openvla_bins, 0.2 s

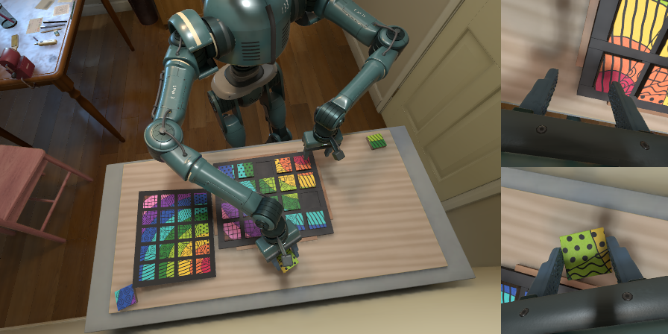R 103 265 691, 30 74 60, -84 50 -20, 53. L 228 -43 833, 6 44 89, -99 15 0, 63. Base. Camera 820, -4 -41 -91

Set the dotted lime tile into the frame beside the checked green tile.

121 101 140 125 103 70 112 151 121 130 124 128 127 147 128 128 128
